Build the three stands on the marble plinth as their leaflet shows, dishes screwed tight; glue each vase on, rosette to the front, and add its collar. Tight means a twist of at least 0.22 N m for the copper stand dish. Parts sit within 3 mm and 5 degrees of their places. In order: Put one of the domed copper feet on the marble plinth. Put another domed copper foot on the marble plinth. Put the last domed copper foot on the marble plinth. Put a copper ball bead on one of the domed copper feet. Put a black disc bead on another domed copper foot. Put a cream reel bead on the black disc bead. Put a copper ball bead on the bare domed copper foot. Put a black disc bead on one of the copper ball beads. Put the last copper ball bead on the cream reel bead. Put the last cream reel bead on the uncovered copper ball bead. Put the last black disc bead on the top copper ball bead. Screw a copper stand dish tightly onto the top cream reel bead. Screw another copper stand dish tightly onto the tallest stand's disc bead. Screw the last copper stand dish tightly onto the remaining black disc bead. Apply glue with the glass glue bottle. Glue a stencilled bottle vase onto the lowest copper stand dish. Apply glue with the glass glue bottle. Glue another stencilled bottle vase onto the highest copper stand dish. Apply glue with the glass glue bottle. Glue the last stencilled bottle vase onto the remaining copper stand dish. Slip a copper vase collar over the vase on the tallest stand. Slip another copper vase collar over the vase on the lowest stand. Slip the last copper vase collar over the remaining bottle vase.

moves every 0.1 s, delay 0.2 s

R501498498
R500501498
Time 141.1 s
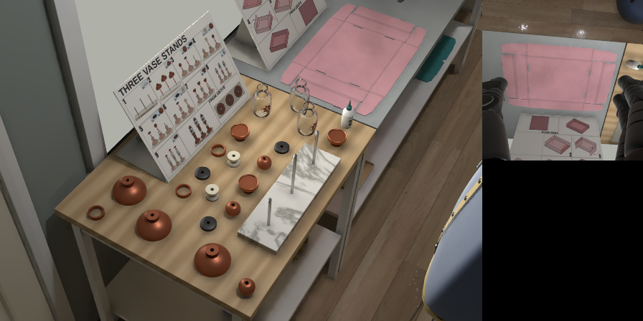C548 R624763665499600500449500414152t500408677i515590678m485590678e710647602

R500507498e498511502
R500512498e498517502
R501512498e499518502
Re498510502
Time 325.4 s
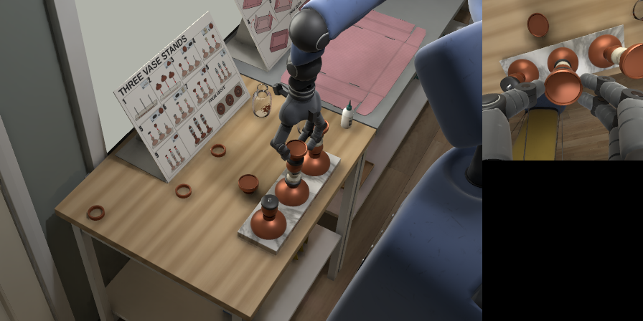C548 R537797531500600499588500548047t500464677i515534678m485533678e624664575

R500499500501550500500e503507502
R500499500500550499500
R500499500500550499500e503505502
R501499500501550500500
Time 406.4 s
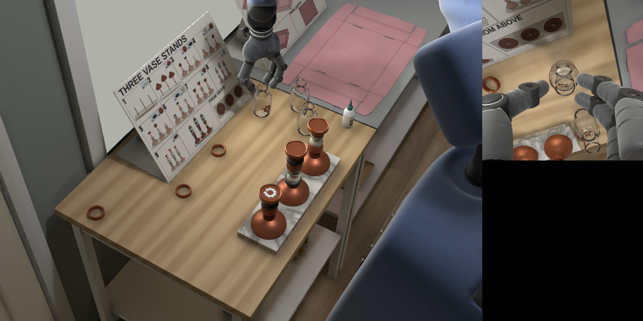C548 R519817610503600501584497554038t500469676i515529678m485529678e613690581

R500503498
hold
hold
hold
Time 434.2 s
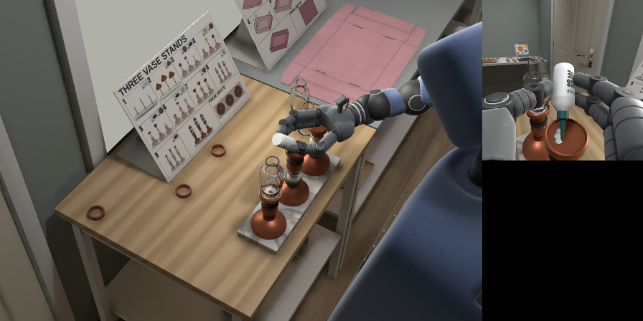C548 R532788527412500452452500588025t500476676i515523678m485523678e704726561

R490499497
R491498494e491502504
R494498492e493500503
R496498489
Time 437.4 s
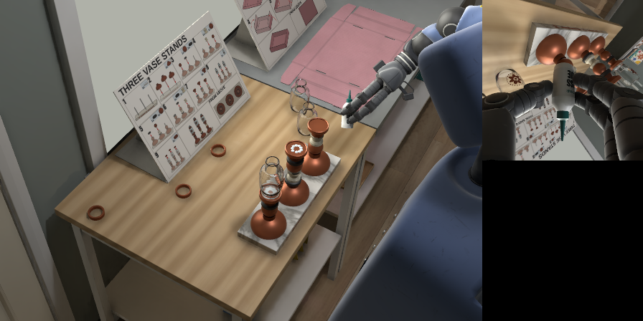C548 R580812578428558462503448415025t500476676i515523678m485523678e723715547

R507537545528475505500e464502528
R505534538524478504500e466501526
R503529526517485503500
R501524513
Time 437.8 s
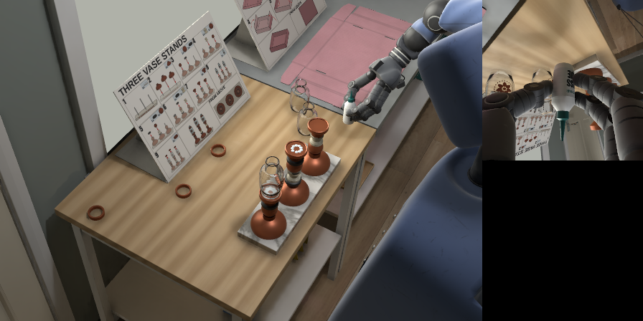C548 R583825595435567463535484408025t500476676i515523678m485523678e713715555

R501519503503499499500
R500513500
R500508499
hold
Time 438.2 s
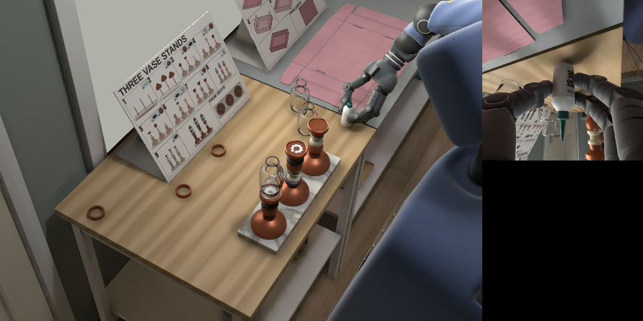C548 R584836603438570464548498412025t500476676i515523678m485523678e705717561

hold
Rt500504499i500496499m500497499
R500500499t500501500i500499500m500499500
Rt500498500i500502500m500501500
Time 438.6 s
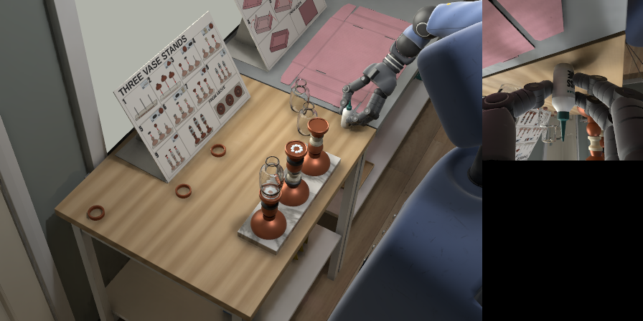C548 R584838603439571465548498412025t500476676i515523678m485524678e704717561

R501497499t500497500i500503500m500503500
R500487499t500496500i500504500m500504500
R499474498t500492500i500508500m500508500
R497460498m500506500
R497452499499501498500
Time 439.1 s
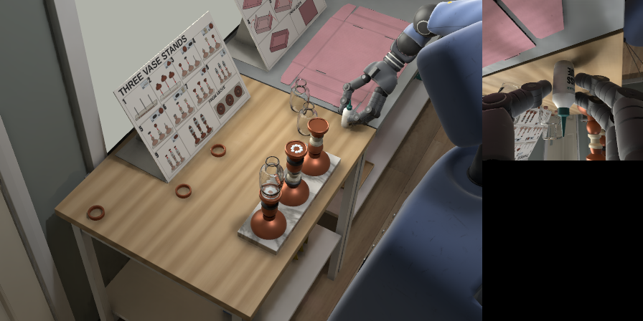C548 R584834603439571465548498412036t500470676i515528678m485529678e706716560

R490454503496506488500t500498500
R483464505492513477500m500501500e470481519
R475476506492519470500
R473486507496523467500
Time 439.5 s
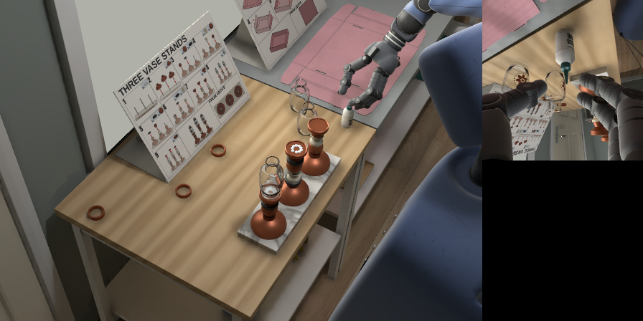C548 R582818604444576466541490409044t500466676i515533678m485533678e708713559

R472491507501525467500
R472490507505526468500
R475491505509525472500
R478493504511523477500e442481519
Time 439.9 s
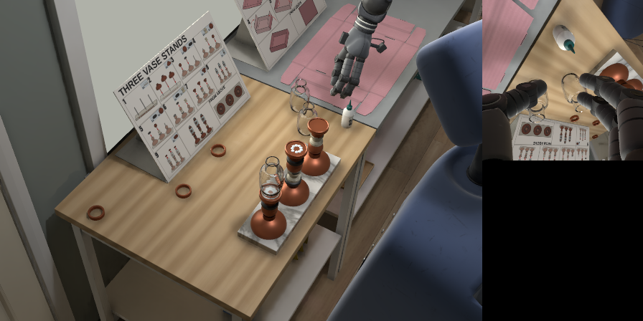C548 R572813608472593477500476403045t500466676i515533678m485533678e689705569

R484495502511518483500e453479513
R488496501509512488500e461479509
R494497500505507493500e476488505
Re489495502
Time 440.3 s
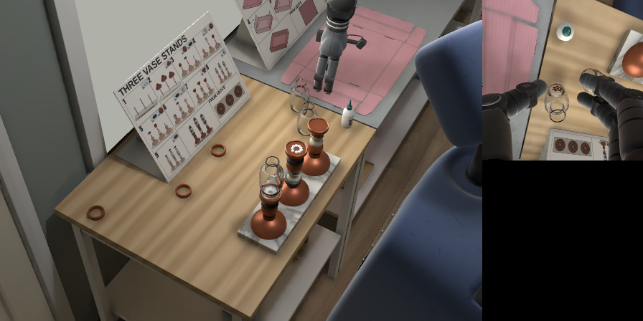C548 R564811610497600496465495407045t500466676i515533678m485533678e665695578

hold
hold
R487500504t500504500i500496500m500496500e482497505
R474502509t500502500i500498500m500498500e471497507
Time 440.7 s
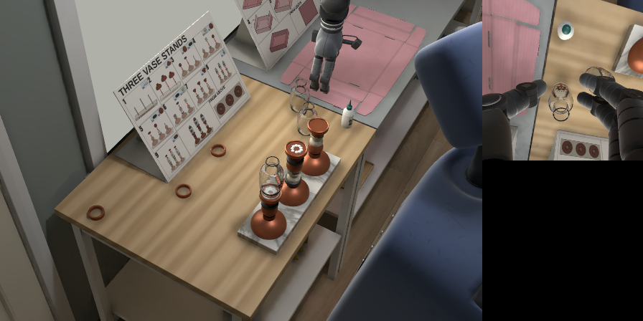C548 R564811611499600497462497407045t500466676i515533678m485533678e662693578

R464503513t500502500i500497500m500497500e461500508
R465507513t500502500e461507507
R474510510t500506499i500496499m500496499e471508505
R487517504t500501500i500499500m500499500e483510503
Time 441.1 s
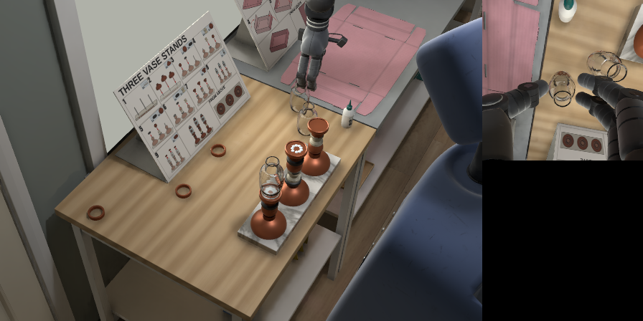C548 R551813616499600497462497407039t500469676i515530678m485530678e648692581

R497517500
R500511499
R500505498
R500501498
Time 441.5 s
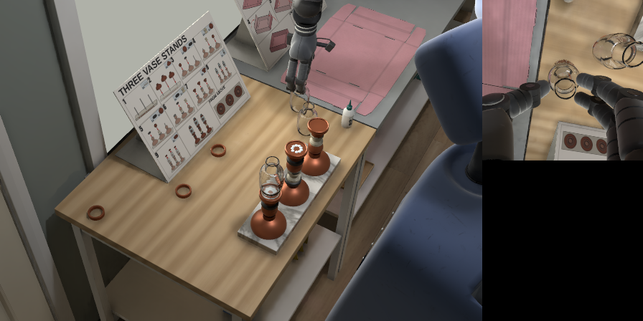C548 R548819618499600497462497407036t500470676i515529678m485529678e643695582

hold
hold
Rt500504500i500495500m500495500
hold
Rt500504500m500495500
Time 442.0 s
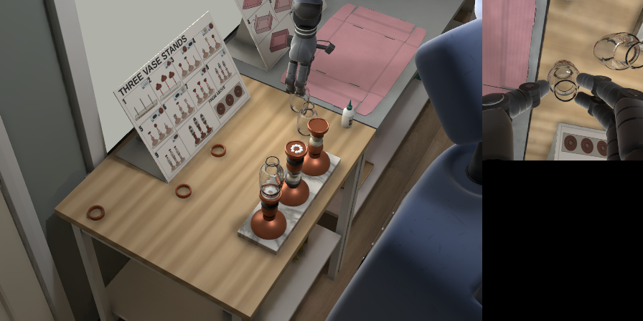C548 R548821617499600497462497407036t500470676i515529678m485529678e643696582

Rt500504500i500495500m500495500
Rt500504500i500495500m500495500
Rt500499500i500501500m500495500
Rt500501500i500499500m500499500
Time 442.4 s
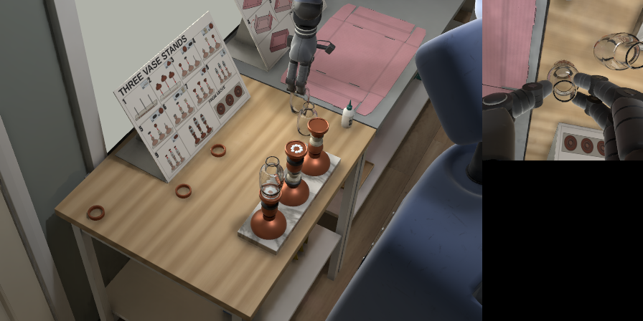C548 R548821617499600497462497407026t500475676i515524678m485523678e643696582

Rt500504499i500496499m500498499
Rt500508497i500493498m500496498
Rt500507498i500494498
R500493498
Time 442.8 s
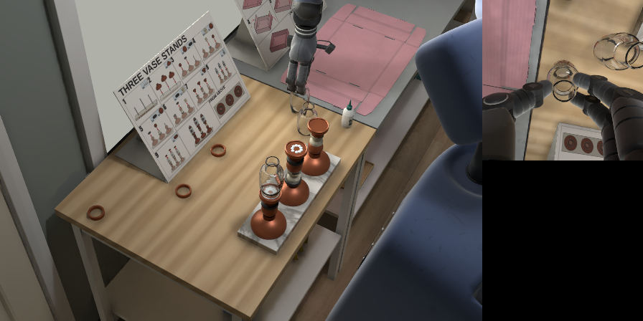C548 R548821617499600497462497407024t500475677i515523678m485521678e643696582

R500483498
R499469496
R498456492t500507498i500494498m500496499
R496448484t500508497i500493498m500495498e505476496
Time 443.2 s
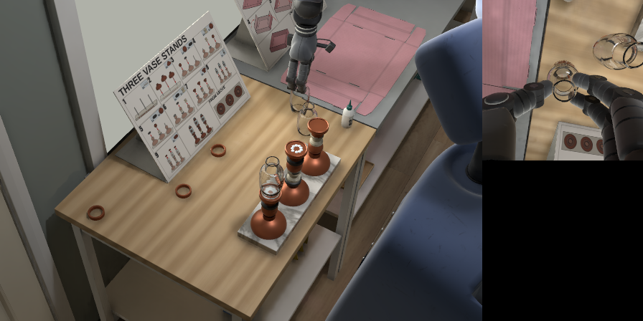C548 R548817617499600497462497407023t500476676i515523678m485521678e645693582

R495445476500501500500t500509497m500494498
R492447466500502499500
R491452459500503499500
R489457454500503499500
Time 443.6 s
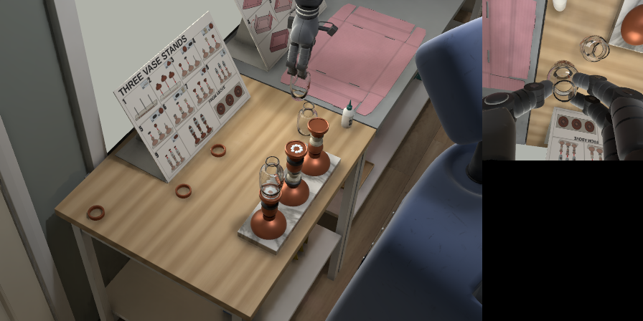C548 R546796610498600498461497408023t500476676i515523678m485520678e648684580

R489461451499503499500e497483497
R488465447499503499500e494482497
R487468445499504500500e492484497
R487472444499504500500e489477495
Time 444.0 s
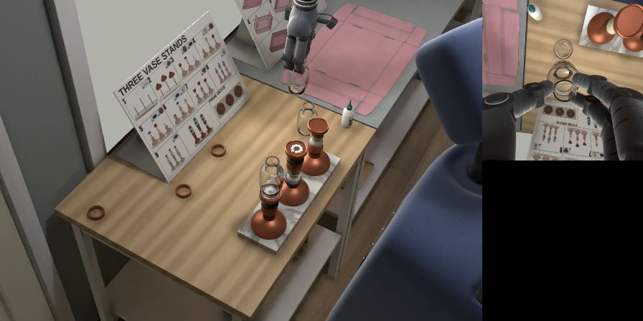C548 R542779591499600499457498410023t500476676i515523678m485520678e648676578

R487478443499503499500e484460490
R486483441499503499500e479449485
R486489439499504499500e479462488
R487493440499504500500e480481494
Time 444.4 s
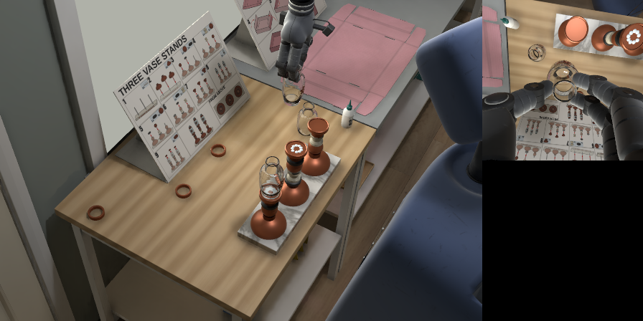C548 R537770571498600499453498412023t500476676i515523678m485520678e644666576

R488497444498503500500e480493498
R490498453498503500500e481497499
R492500464e485499500
R494499477499501500500
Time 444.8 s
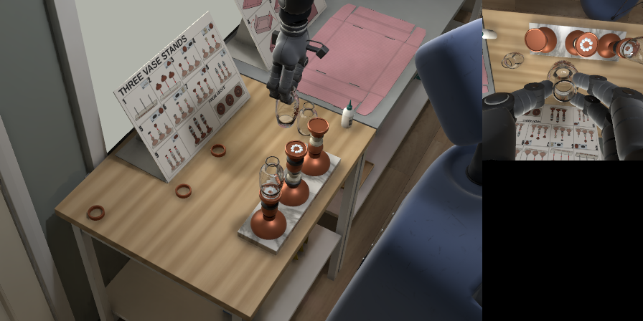C548 R531767545499600499448498414023t500476676i515523678m485520678e632653571

R497499488
hold
hold
hold
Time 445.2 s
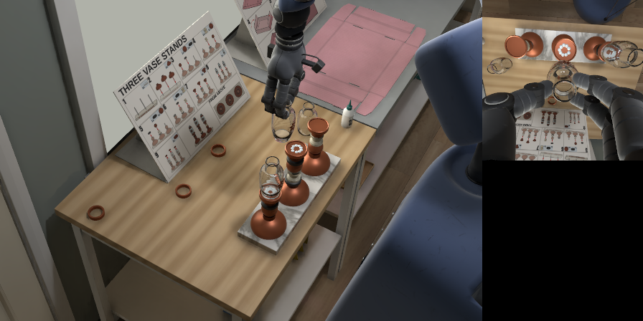C548 R529767538499600498447498415023t500476676i515523678m485520678e628653571

hold
hold
R499499498
hold
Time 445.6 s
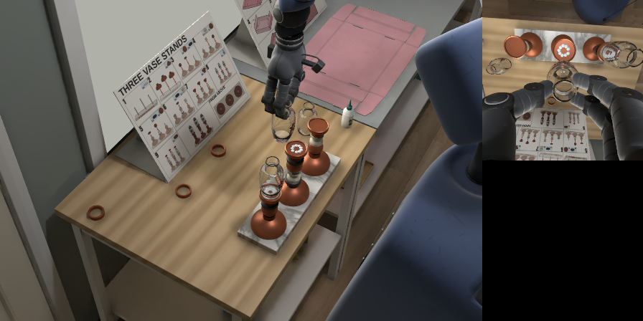C548 R529768537499600498447498415023t500476676i515523678m485520678e629653571

R500499498
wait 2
R507498493500501500500
R515499488
R519499485500500499500
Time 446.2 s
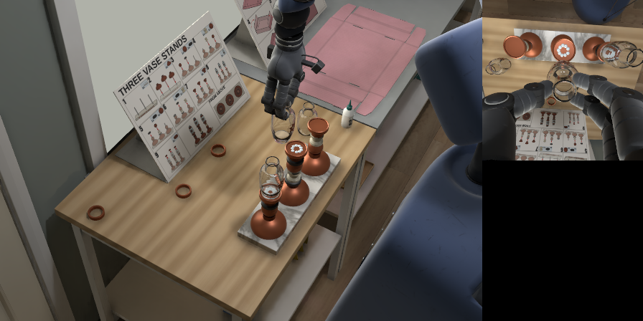C548 R529768537499600498447498415023t500476676i515523678m485520678e629653571

R518499486
R511501490499500499500
R506503494
R502505497e500502500
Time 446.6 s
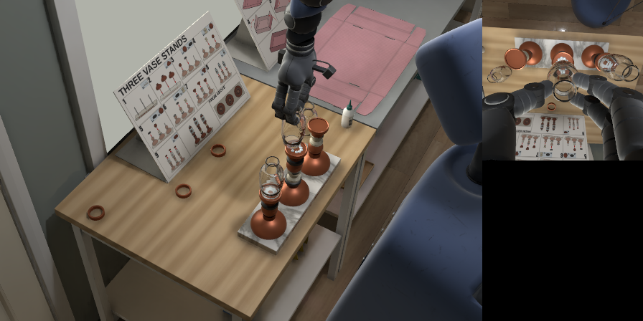C548 R536768532500600498447498416023t500476676i515523678m485520678e634654572

R500505498e500503501
R499504498e500504502
R500503498
R501502499
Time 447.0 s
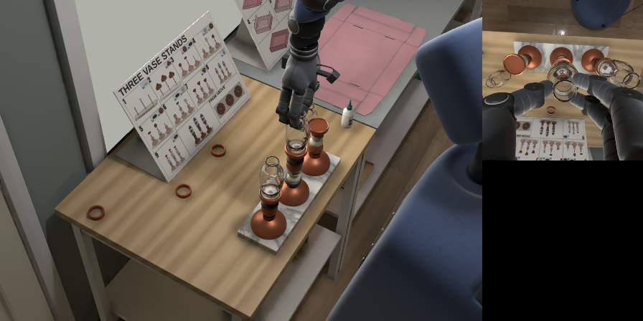C548 R537771532500600497446497416023t500476676i515523678m485520678e633655572

R500501499
R500500498
R500500498
hold
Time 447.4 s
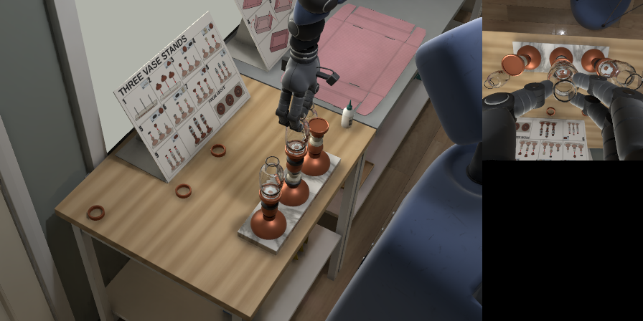C548 R537772532500600497446497416022t500477676i515523678m485520678e633655572

hold
hold
hold
hold
hold
hold
hold
hold
hold
hold
Ri500492498m500495499
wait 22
R500499498
R500498498
R500497498
hold
R500497498
hold
hold
hold
hold
Rt500504499i500496499m500497499
R500496499t500501500i500499500m500499500
Rt500499500i500502500m500502500
R500494499t500497500i500503500m500503500
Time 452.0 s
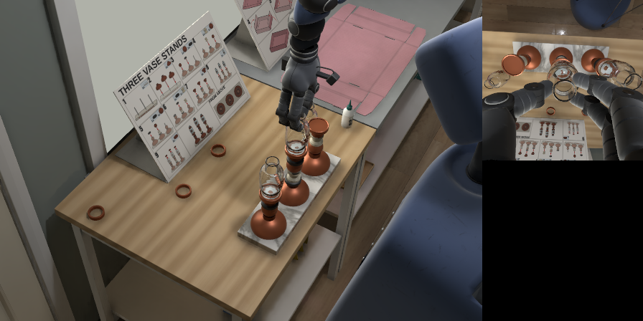C548 R537771532500600497446497416024t500476677i515524679m485521678e633655572

R501485500t500496499i500503499m500504499e506489494
R503477503499500500500t500492500i500507500m500509500e514484492
R509479512494495503500t500490500i500510499m500512500e538500497
R517487521487489506500e559522503
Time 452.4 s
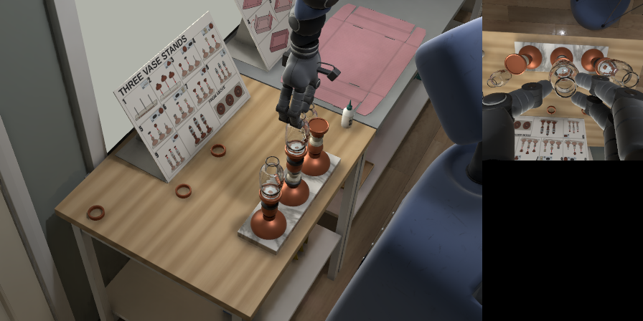C548 R537768532500600497446497416031t500472676i515528679m485525678e634653571

R523495529483486508500i500504500m500505500e566534504
R525504536482484510500i500501500e565540503
R526511539482483513500e559543500
R529517541482483516500e557545497
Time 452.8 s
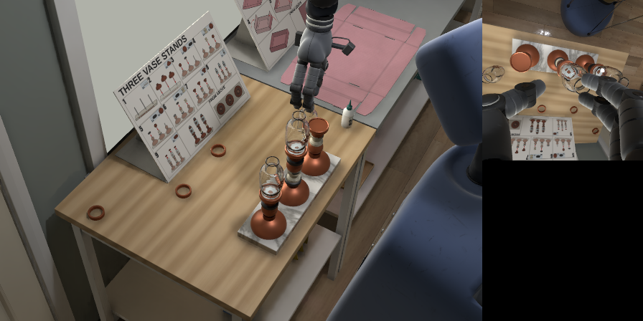C548 R546764544492596475465473410050t500463676i515536678m485536678e661662571

R532522544482483520500e552545495
R534527546485484523500e549542493
R534530546490486526500e544539491
R533533544494489527500e536538491
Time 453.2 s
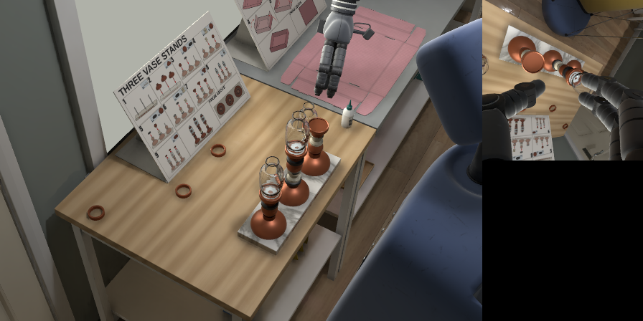C548 R559773563476582448499446416050t500463676i515536678m485536678e683679569

R532536542497491527500e529532491
R531538541501492526500
R530538539505494526500
R529540538507496525500
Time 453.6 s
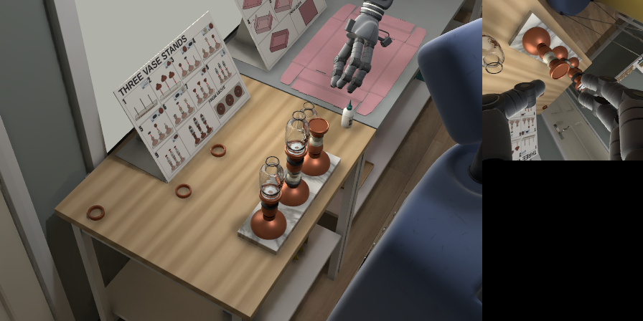C548 R572788581456565438532447421050t500463676i515536678m485536678e695693565

R529542537509497524500
R527544536512498522500
R526545534515498520500e507519497
R524545530516499518500e505517498
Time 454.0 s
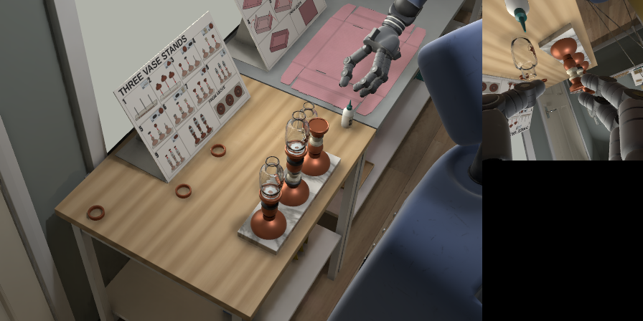C548 R584805598439554442552472419050t500463676i515536678m485536678e702703563

R519544525514500516500
R513538517510500510500
R506530508505501504500e494521504
R499516502e495516503
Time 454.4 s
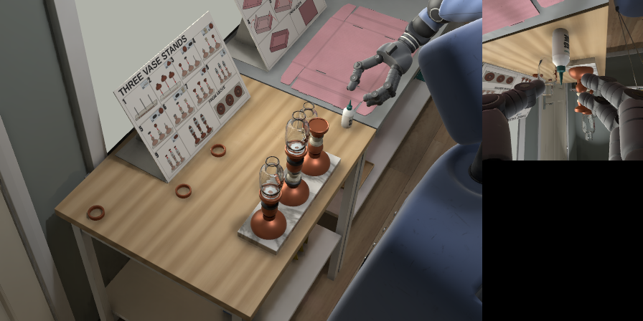C548 R593822608430550449557497418050t500463676i515536678m485536678e702708562

R499507499501501500500
hold
hold
hold
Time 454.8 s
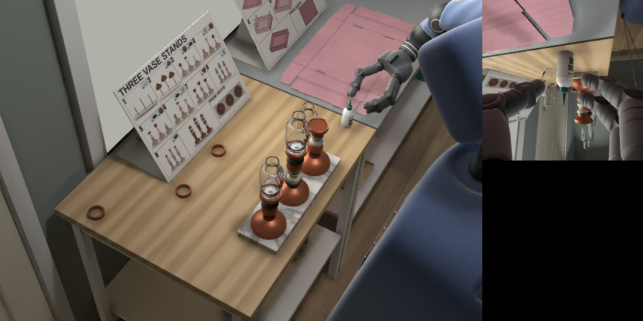C548 R594829610429550451557500418050t500463676i515536678m485536678e701713563

hold
hold
R499497499
hold
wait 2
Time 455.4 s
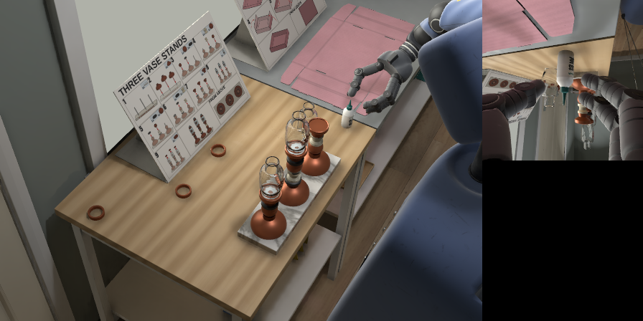C548 R593829610429550451557500418050t500463676i515536678m485536678e701713563

R494506494t500503500i500496500m500496500
R487514489i500498500m500497500e493516503
R485517487i500497500m500497500e492517505
R487515488t500503500i500498500m500497500
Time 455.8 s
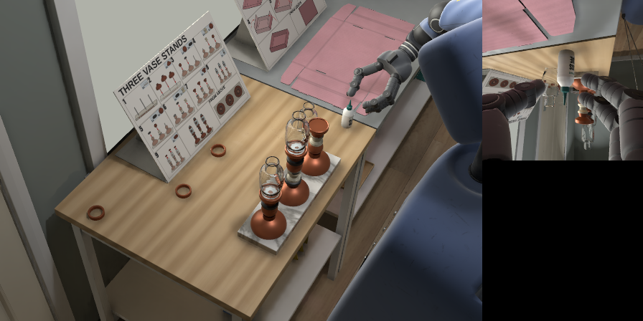C548 R592831609429550451557500418047t500465676i515534678m485534678e700715564

R488512490500501500500t500499500i500499500m500499500
R489511490t500500501
R493505494m500501500
R497501497
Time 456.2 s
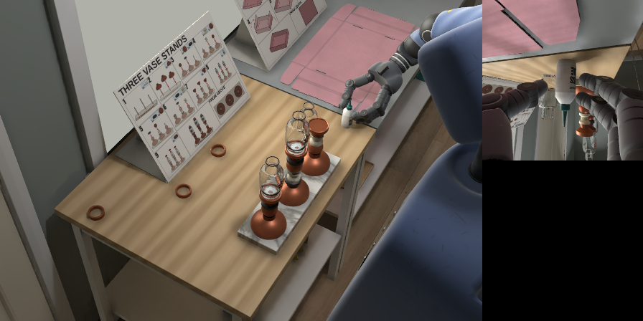C548 R586837605429550451557500418042t500467676i515532678m485531678e698719565

hold
R500498498t500500499
hold
hold
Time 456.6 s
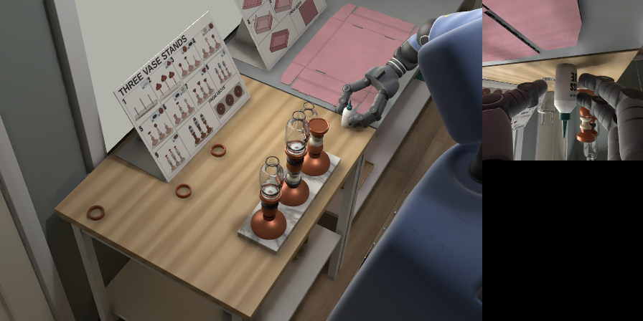C548 R585839604428550451556500417043t500467677i515532678m485532678e698720565

hold
R501498499
hold
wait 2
Rt500504500i500495500m500495500
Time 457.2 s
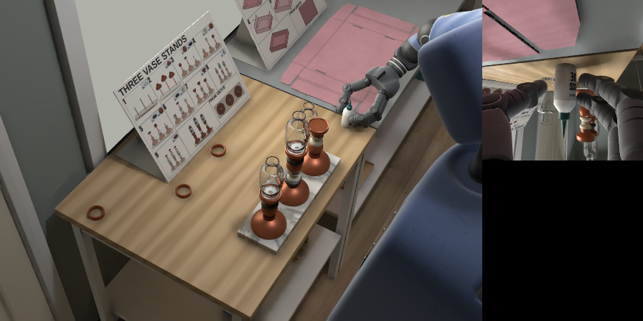C548 R585839604428550451556500417043t500466676i515532678m485532678e698720565

hold
Rt500504500i500495500m500495500
Rt500504500i500495500m500495500
Rt500504500i500495500m500495500
Rt500504500i500495500m500495500
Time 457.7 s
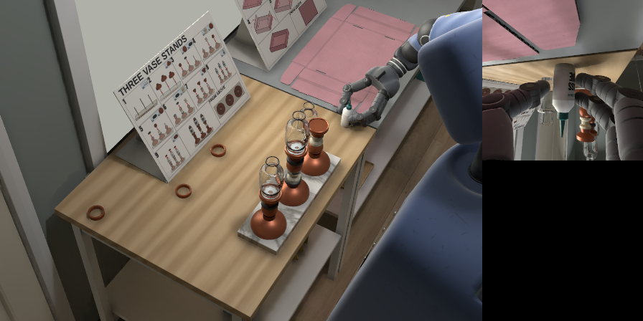C548 R585839604428550451556500417032t500471676i515526678m485526678e698720565

Rt500501500i500495500m500499500
Ri500499500m500499499
Rt500504499i500498499m500496499
Rt500508498i500496498m500494498
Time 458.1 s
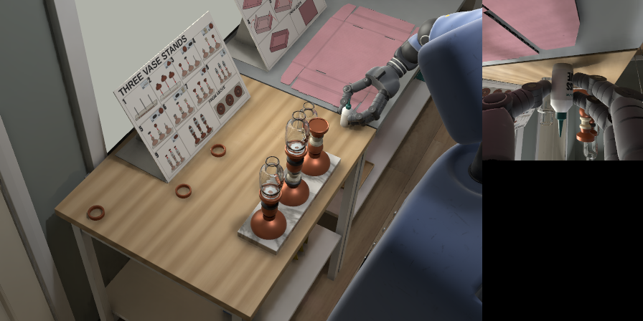C548 R585839604428550451556500417028t500473677i515523678m485524678e698720565

Rt500509497i500494498m500492498
hold
R499490497t500509497i500494498
R498477496
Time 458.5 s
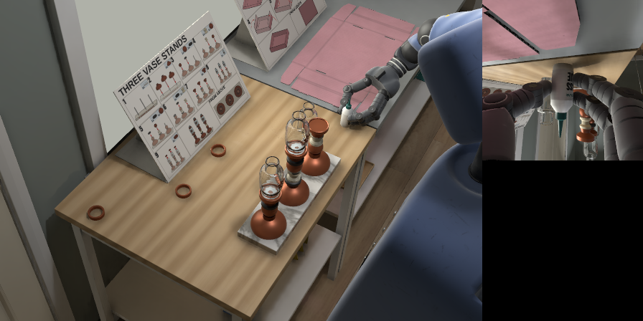C548 R585839604428550451556500417026t500474676i515522678m485523678e698720565

R495464491493504496500
R490457484479511488500
R485456477468516482500
R483457474464517479500
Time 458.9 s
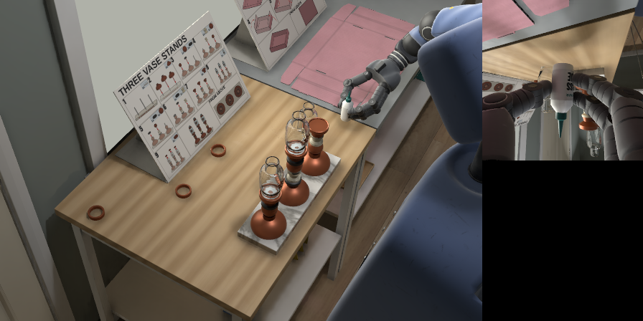C548 R583826601428549450549485414026t500474676i515522678m485523678e703716562

R482460472464517479500
R482463473465516479500
R483466473466515479500e503497499
R482468473466514478500e500497500
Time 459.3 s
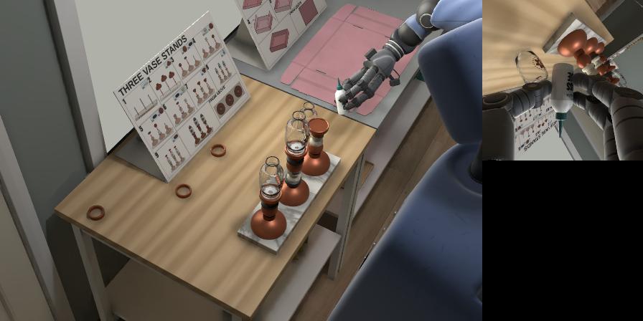C548 R575810590429543445515433427026t500474676i515522678m485523678e709716558

R482469473466513478500
R482473472466513477500
R483475473466513476500
R483478473467512475500
